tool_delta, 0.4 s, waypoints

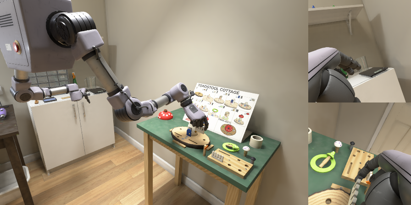R 245 409 790, 21 96 16, 56 1 -83, 34, tips 16 13 124, 23 78 126, 5 45 63, -12 43 56, -28 40 51. L -575 421 1378, 12 70 70, 33 64 -69, 96, tips 15 12 123, 26 -105 124, 5 -106 125, -16 -106 122, -40 -102 103. Base. Camera 528, 0 33 95, 100 -1 0

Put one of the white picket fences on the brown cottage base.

R462395519501499498485t502515498i499486497m500500500r500499500l500500500 L500499500 B500500500
